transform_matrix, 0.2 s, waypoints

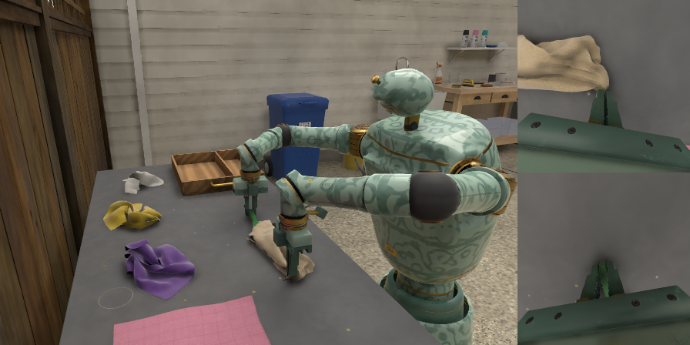R 541 -267 20, 0 0 -100, -100 9 0, 13. L 559 117 41, 0 0 -100, 1 100 0, 2. Base. Camera 886 816 563, -31 -89 -33, -94 33 0
right matrix: -0.088 -0.996 0.002 0.541 -0.996 0.088 0.003 -0.267 -0.003 -0.002 -1.000 0.020; gripper: 0.013
left matrix: -1.000 0.011 0.000 0.559 0.011 1.000 0.004 0.117 0.000 0.004 -1.000 0.041; gripper: 0.002
base: 0.000 0.000 0.000

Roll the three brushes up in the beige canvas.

right matrix: -0.088 -0.996 0.003 0.540 -0.996 0.088 0.003 -0.273 -0.003 -0.002 -1.000 0.020; gripper: 0.008
left matrix: -1.000 0.011 0.003 0.559 0.011 1.000 0.005 0.117 -0.002 0.005 -1.000 0.041; gripper: 0.003
